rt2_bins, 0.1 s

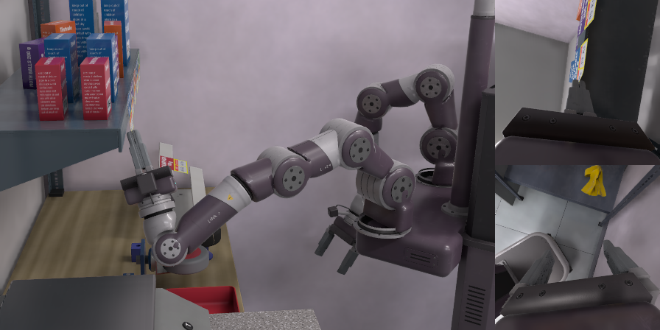R 309 -66 654, 31 41 -86, 91 -39 14, 94. L 400 630 1171, 48 -14 87, 70 65 -28, 0. Base. Camera -482 1559 1542, 53 -79 -32, -83 -56 1

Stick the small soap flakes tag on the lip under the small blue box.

0 128 128 128 128 128 128 0 128 128 128 128 128 128 255 128 128 128
